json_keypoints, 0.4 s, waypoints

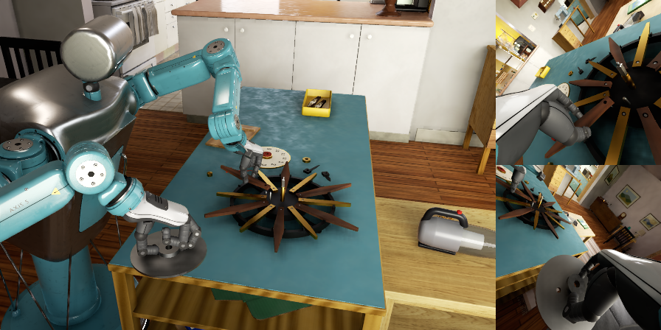R 519 -342 163, 1 0 -100, 91 42 0, 20, tips 17 22 107, 18 69 108, 6 45 62. L 564 149 56, -6 3 -100, -44 -90 0, 10, tips 15 -29 124, 15 -61 125, 7 -45 62. Base. Camera 772 -893 655, -18 87 -47, 98 21 1
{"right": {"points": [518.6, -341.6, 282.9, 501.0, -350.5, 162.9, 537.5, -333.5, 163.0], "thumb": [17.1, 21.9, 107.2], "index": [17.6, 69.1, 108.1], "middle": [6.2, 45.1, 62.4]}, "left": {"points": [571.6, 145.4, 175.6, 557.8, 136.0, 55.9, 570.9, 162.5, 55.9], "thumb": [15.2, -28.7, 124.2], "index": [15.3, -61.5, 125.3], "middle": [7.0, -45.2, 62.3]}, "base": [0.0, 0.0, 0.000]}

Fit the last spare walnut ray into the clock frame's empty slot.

{"right": {"points": [519.3, -341.5, 283.7, 508.3, -346.5, 163.6, 530.9, -335.7, 163.7], "thumb": [17.5, 33.2, 103.1], "index": [19.1, 55.7, 102.0], "middle": [6.2, 43.9, 63.5]}, "left": {"points": [572.9, 145.6, 168.0, 561.2, 140.5, 48.3, 570.1, 158.4, 48.3], "thumb": [16.3, -44.3, 119.9], "index": [17.4, -46.3, 120.1], "middle": [6.9, -45.2, 62.2]}, "base": [-0.1, 0.3, 0.000]}
